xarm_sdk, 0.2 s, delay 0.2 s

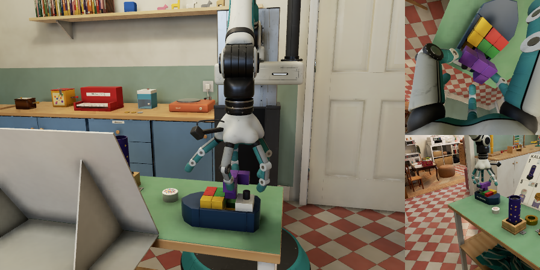R 703 33 111, -5 0 -100, -94 34 5, 83, tips 0 -44 145, 111 -37 129, 28 40 148, -32 44 147, -57 -18 147. Camera 1391 91 379, -95 -19 -24, -19 98 -2
arm.set_servo_cartesian([702.6, 33.4, 110.6, 177.1, -0.9, -109.9])
arm.set_gripper_position(446)
arm.move_thumb(0.0, -44.1, 145.2)
arm.move_index(111.3, -36.5, 129.3)
arm.move_middle(28.2, 40.4, 148.4)
arm.move_ring(-32.4, 44.4, 146.9)
arm.move_little(-57.1, -18.3, 147.0)

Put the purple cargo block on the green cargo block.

arm.set_servo_cartesian([702.5, 33.4, 74.2, 177.2, -0.9, -109.9])
arm.set_gripper_position(367)
arm.move_thumb(0.0, -37.9, 143.8)
arm.move_index(112.1, -36.9, 129.5)
arm.move_middle(24.7, 32.9, 147.5)
arm.move_ring(-32.2, 44.3, 147.0)
arm.move_little(-57.0, -18.4, 146.7)
